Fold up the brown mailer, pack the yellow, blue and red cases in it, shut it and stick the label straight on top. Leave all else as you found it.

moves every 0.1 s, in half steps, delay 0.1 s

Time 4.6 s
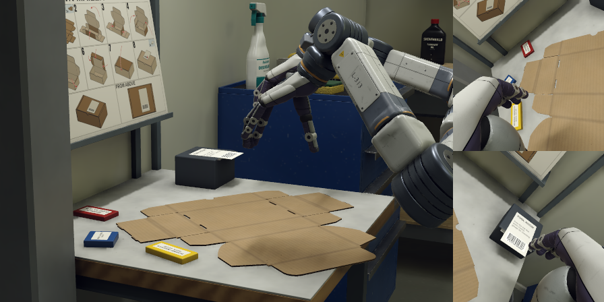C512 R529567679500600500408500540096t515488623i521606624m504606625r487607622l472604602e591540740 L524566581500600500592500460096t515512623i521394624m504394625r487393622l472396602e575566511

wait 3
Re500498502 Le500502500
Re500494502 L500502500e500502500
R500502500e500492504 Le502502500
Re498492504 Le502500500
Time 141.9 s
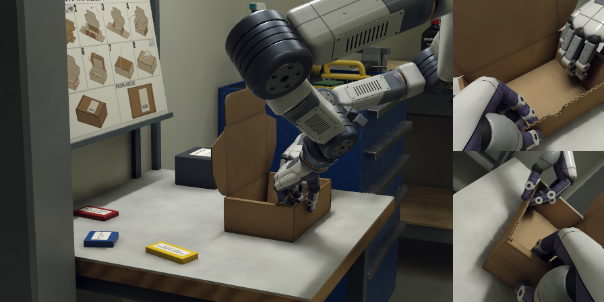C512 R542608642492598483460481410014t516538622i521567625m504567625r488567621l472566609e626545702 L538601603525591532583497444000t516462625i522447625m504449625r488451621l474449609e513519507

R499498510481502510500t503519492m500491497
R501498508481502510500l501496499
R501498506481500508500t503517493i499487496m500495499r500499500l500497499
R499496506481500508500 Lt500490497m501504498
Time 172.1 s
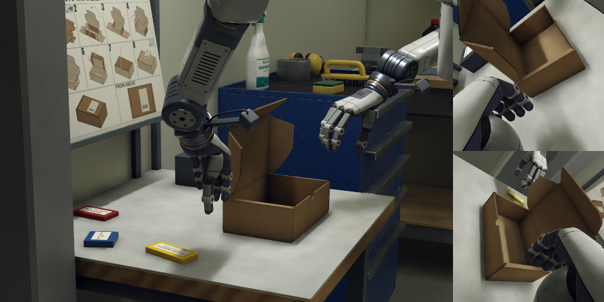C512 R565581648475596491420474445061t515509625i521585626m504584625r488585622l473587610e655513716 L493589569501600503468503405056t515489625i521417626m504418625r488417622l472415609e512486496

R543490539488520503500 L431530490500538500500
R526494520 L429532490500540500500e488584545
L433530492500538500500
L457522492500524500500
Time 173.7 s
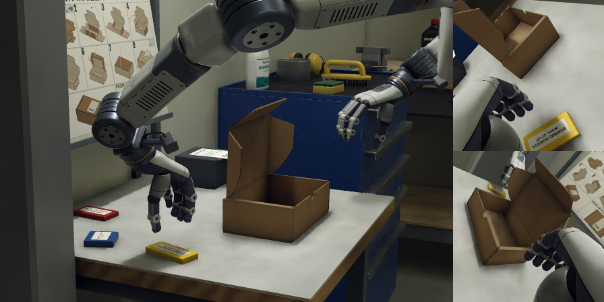C512 R574579656472595487414469459061t515509625i521585626m504584625r488585622l473587610e665499715 L474597566501600502436503423056t515489625i521417626m504418625r488417622l472415609e508503510

L498548504500504500500
L498560504
L498554502500504500500
L498546500
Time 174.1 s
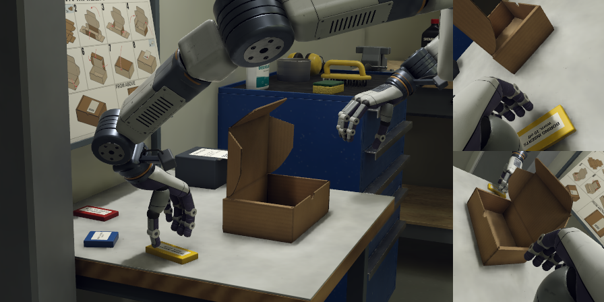C512 R574579656472595487414469459061t515509625i521585626m504584625r488585622l473587610e665499715 L474606567502600502434503425056t515489625i521417626m504418625r488417622l472415609e508509514

L500538500
L500522500
hold
hold
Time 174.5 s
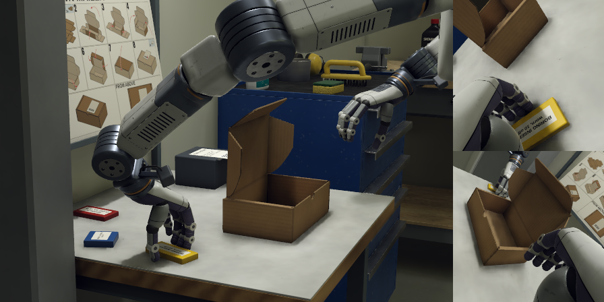C512 R574579656472595487414469459061t515509625i521585626m504584625r488585622l473587610e665499715 L474611567501600502434502425057t515490624i521417626m504418625r488417622l472415609e509514519

L500506498t500494500i500505500m500506500r500506500l500506500
Lt500488500i500511500m500512500r500512500l500512500
Lt500488500i500512500m500512500r500512500l500511500
Lt500488500i500506500m500499500r500505500l500504500
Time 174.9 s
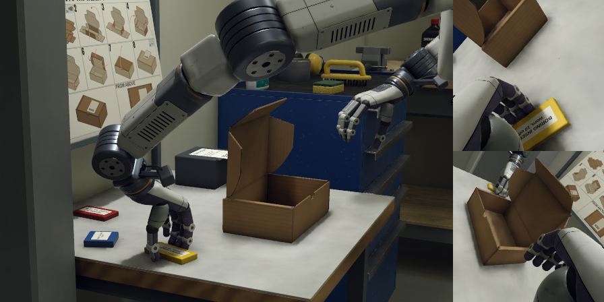C512 R574579656472595487414469459061t515509625i521585626m504584625r488585622l473587610e665500715 L473611566501600502434502425046t515487625i521424626m504426626r488425622l473424609e509514518

L504506500500500498500t500498500i500502500m500501500r500503500l500503500
Lt500495499i500503499m500502499r500505500l500505500
Lt501491498i500506498m500506499
Lt501488498i500506498
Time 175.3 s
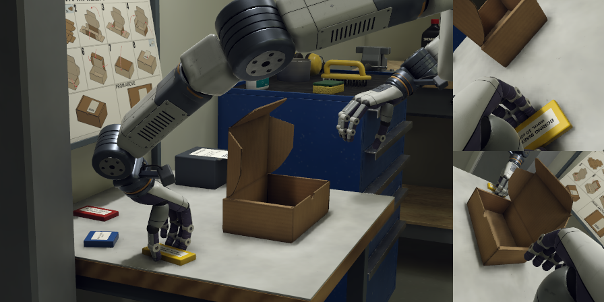C512 R574579656472595487414469459061t515509625i521585626m504584625r488585622l473587610e665500715 L473611566501600501434501425040t515484624i521429625m504430625r488432622l473430609e509514518

Lt501487498i500506499m500504499r500502499l500503500
Lr500502499
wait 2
L502472500508500495500r500501500
L504440500515500493500
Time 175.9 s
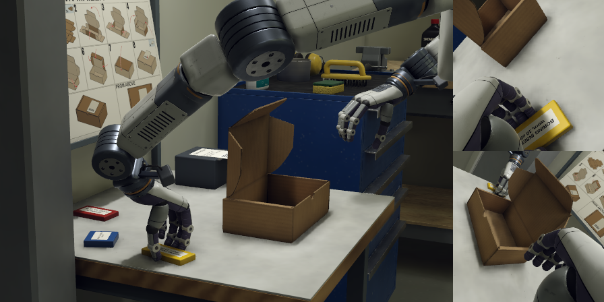C512 R574579656472595487414469459061t515509625i521585626m504584625r488585622l473587610e665500715 L474611566501600501434502425038t515483624i521430625m504431625r487432622l473433609e509514518

L504420498519496492500
L518426498517490491500
L538442501515478489500
L557458505513468487500
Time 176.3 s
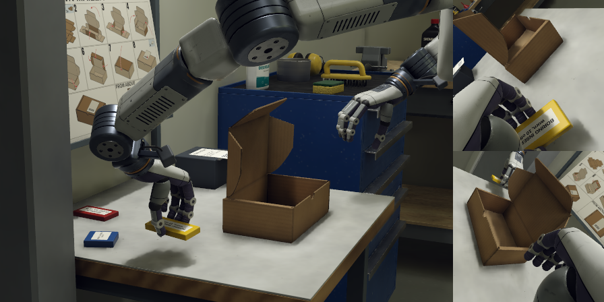C512 R574579656472595487414469459061t515509625i521585626m504584625r488585622l473587610e665499715 L476597567506599513437514423038t515483624i521430625m504431625r487432622l473433609e509508509

L569468504511462487500
R500500500 L571470506511460487500
L571470504511460485500e540478422
L571472506511460485500
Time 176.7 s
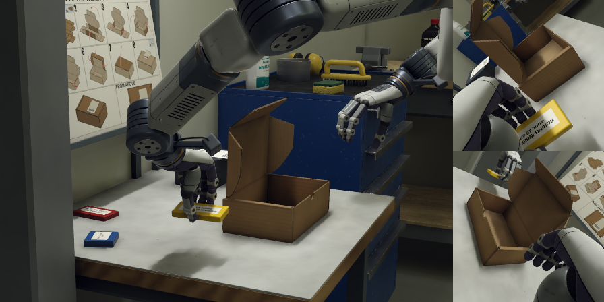C512 R574579656472595487414469459061t515509625i521585626m504584625r488585622l473587610e665499715 L489591568510597522460524412038t515483624i521430625m504431625r487432622l473433609e515503493

L563480505509460483500
L552490504507460483500
L544498500505460484500
L540500501503462484500
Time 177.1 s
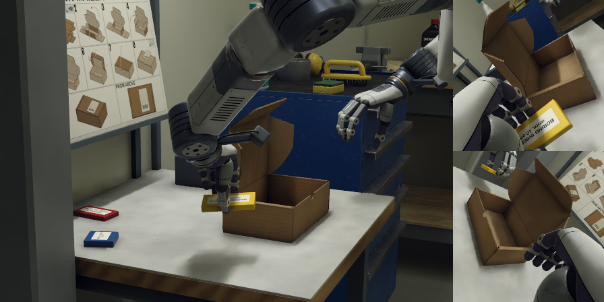C512 R574579656472595487414469459061t515509625i521585626m504584625r488585622l473587610e665499716 L502588569513594531492532406038t515483624i521430625m504431625r487432622l473433609e525500478

L540498501503462484500
L542500502501460484500
L542498502499460484500
L542498502497460484500
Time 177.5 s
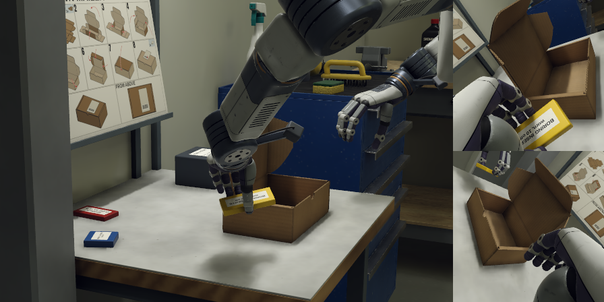C512 R574579656472595487414469459061t515509625i521585626m504584625r488585622l473587610e665499716 L509588570515593535517532407038t515483624i521430625m504431625r487432622l473433609e529501473

L540498503497460486500r500502499
L540500503495460486500
L541500505493460487500
L537498511493462487500
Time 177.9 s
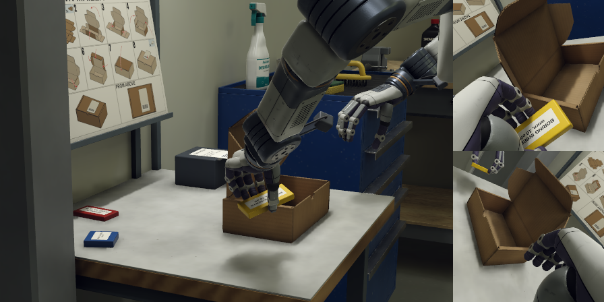C512 R574579656472595487414469459061t515509625i521585626m504584625r488585622l473587610e665500716 L517587570514592536548525416038t515483624i521430625m504431625r487432621l473433609e536502468

L532500527491462489500
L526502546489460489500
L521504560487460489500
L517504565487460491500
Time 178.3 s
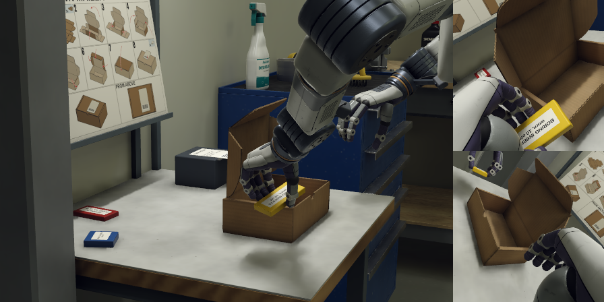C512 R574579656472595487414469459061t515509625i521585626m504584625r488585622l473587610e665500716 L523588576513593533567517428038t515483624i521430625m504431625r487432621l473433609e535505469

L517504563485460493500
L517502563485460493500
L515502565484464495500
L512504573484468497500
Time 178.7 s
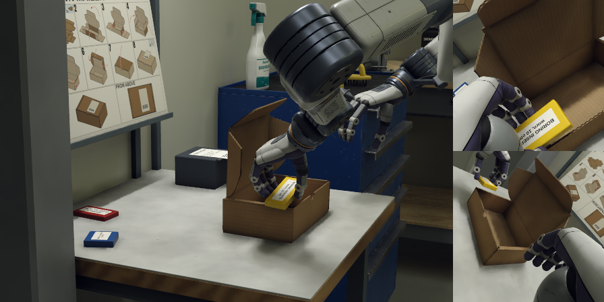C512 R574579656472595487414469459061t515509625i521585626m504584625r488585622l473587610e665499716 L526588588510596528585506448038t515483624i521430625m504431625r487432621l473433609e526516482

L504508590484478501500
L496516601484488505500e462548640
L489542579483498507500
L484570546483500509500
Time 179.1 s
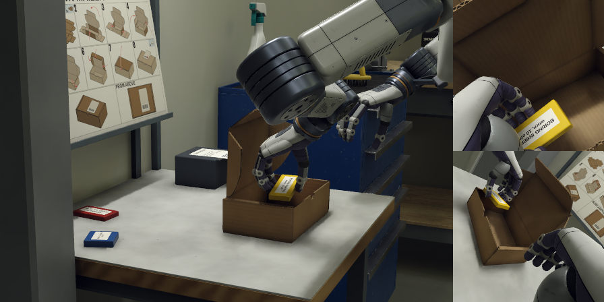C512 R574579656472595487414469459061t515509625i521585626m504584625r488585622l473587610e665499715 L526592607505598517591502458038t515483624i521430625m504431625r487432621l473433609e516529512

L485586515485500507500
L489582507485500507500e510532543
L492564505485500509500e505522542
L496546504485500509500
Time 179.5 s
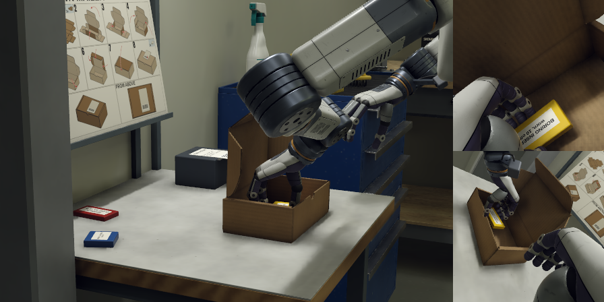C512 R574579655472595487414469459061t515509625i521585626m504584625r488585622l473587610e665499715 L523608609500600506591502458038t515483624i521430625m504431625r487432621l473433609e518535521

L500526502488500505500
hold
hold
hold
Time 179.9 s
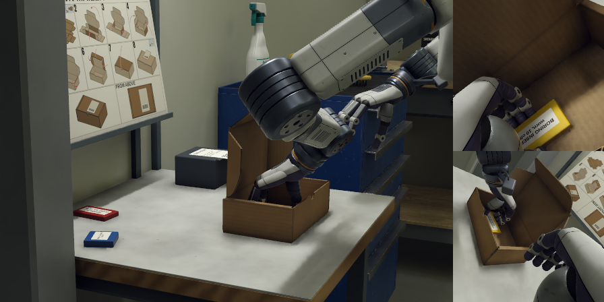C512 R574579656472595487414469459061t515509625i521585626m504584625r488585622l473587610e665499715 L523611609498600501591502458038t515483624i521430625m504431625r487432621l473433609e518537524

hold
Lt499494500i500503500m500502500r500501500
Lt499500500i500501500m500501500r500499500
Lt500502500i500498500m500498500r500498500l500498500
Lt500504500i500496500m500496500r500496500l500495500
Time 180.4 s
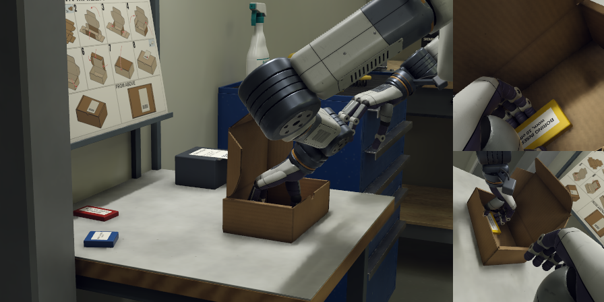C512 R574579656472595487414469459061t515509625i521585626m504584625r488585622l473587610e665500715 L523610609498600501591502458038t515483624i521429626m504430625r487432622l473433609e518537524

Lt500507500i500491500m500490500r500489500l500488500
Ll500486500
Lt499507500l500490500
Li500499500
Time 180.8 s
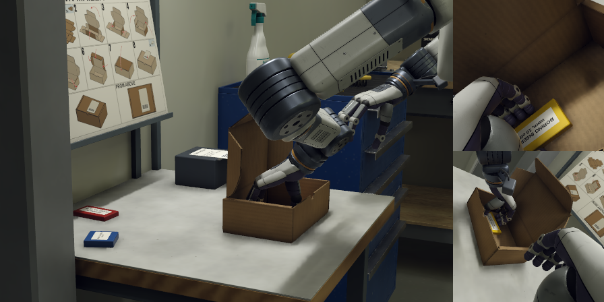C512 R574579656472595487414469459061t515509625i521585626m504584625r488585622l473587610e665500715 L523611609498600501591502458051t515487624i521421626m504421625r487421622l473420610e518537524

L504482498t499504500
L508442495
L512406495t500499500e481466490
L515390493t500496500e477458492
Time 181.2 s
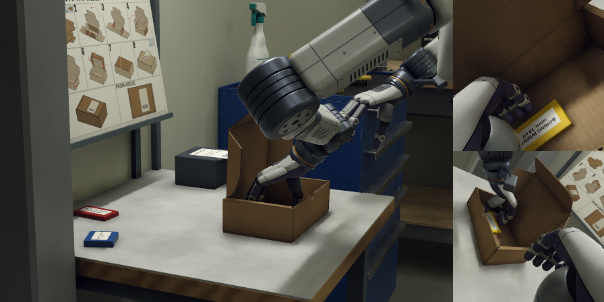C512 R574579656472595487414469459061t515509625i521585626m504584625r488585622l473587610e665500715 L524607609498600501591502458056t515491624i521420626m504420625r487420622l473418610e518536523

L517414493t500495500e482468498
L510452495
hold
hold
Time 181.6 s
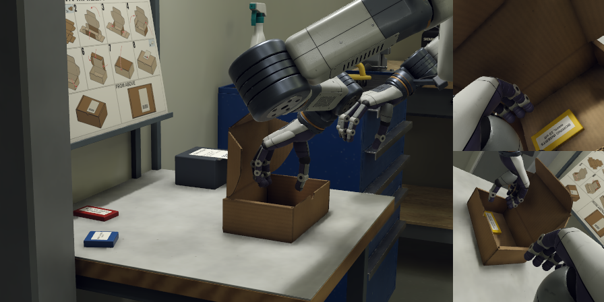C512 R574579656472595487414469459061t515509625i521585626m504584625r488585622l473587610e665500715 L527590608498600501591503458052t515487624i521420626m504420625r487420622l473418610e514530522

L500500500
L501498492t500506500i500494500m500494500r500494500l500494500
L504496455t500508500i500492500m500492500r500492500l500492499
L505492411l500494499
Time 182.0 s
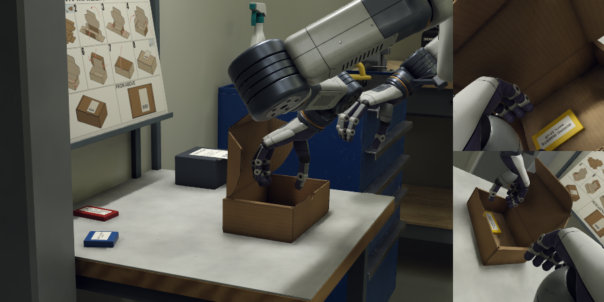C512 R574579656472595487414469459061t515509625i521585626m504584625r488585622l473587610e665499715 L527590607498600501591502458056t515489624i521417626m504417625r487417622l472414610e514529519

L496492384500496500500m500497500e518466384
L482492379500492500500e524454380
L470494384500488500500e532450383
L462494387500486500500e542446382
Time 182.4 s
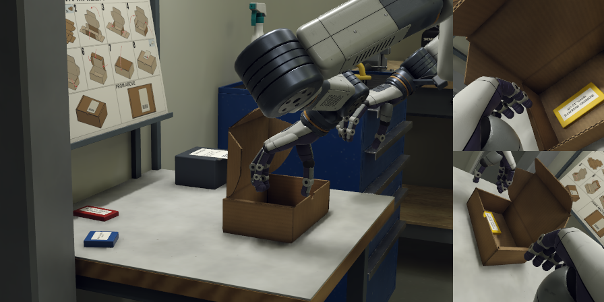C512 R574578655472595487414469459061t515509625i521585626m504584625r488585622l473587610e665499715 L526588588498600501592503460067t515494624i521413626m504412625r487412622l473410609e517524502

L457494391500486500500e547440392
L446496404500484500500
L422498436500480500500
L395502469500476500500
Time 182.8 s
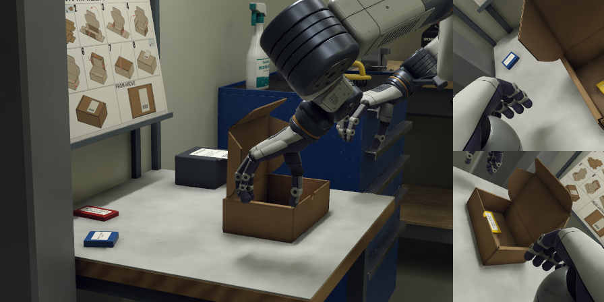C512 R574579656472595487414469459061t515509625i521585626m504584625r488585622l473587610e665500715 L517587567497600501595503469067t515494624i521413626m504412625r487412622l473410609e526513481

L381504494500474500500
L378508508498476500500e473498532
L388516529498482500500e460508553
L398522551500486500500e456520570
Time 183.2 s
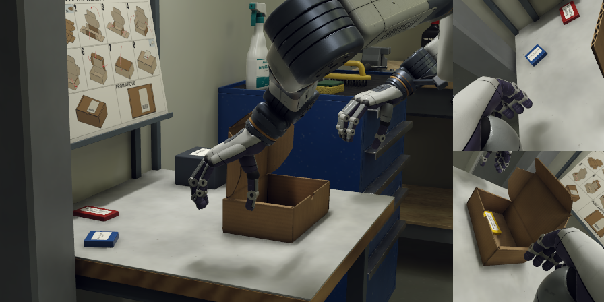C512 R574579656472595487414469459061t515509625i521585626m504584625r488585622l473587610e665499715 L493588564498600500599502486067t515494624i521413626m504412625r487412622l473410609e523510484

L403528564500488500500e455526582
L401528566500490502500e459524586
L399526561500492502500e465520583
L394524551500492502500e470516579
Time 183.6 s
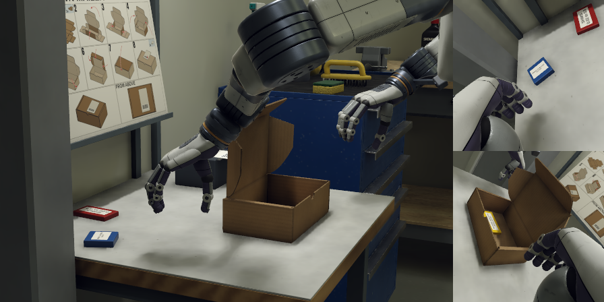C512 R574579656472595487414469459061t515509625i521585626m504584625r488585622l473587610e665499715 L474594576498600500600502494067t515494624i521413626m504412625r487412622l473410609e515515500

L389516535e476510570
L383510522e481504562
L379506514e483504564
L385506512e486504567
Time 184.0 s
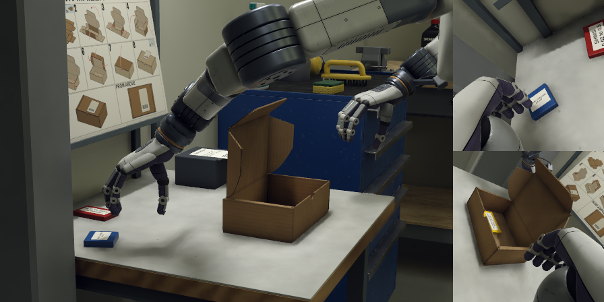C512 R574579656472595487414469459061t515509625i521585626m504584625r488585622l473587610e665499715 L455597582498600500600502497067t515494624i521413626m504412625r487412622l473410609e511516510

L424502508
L468500503
hold
hold
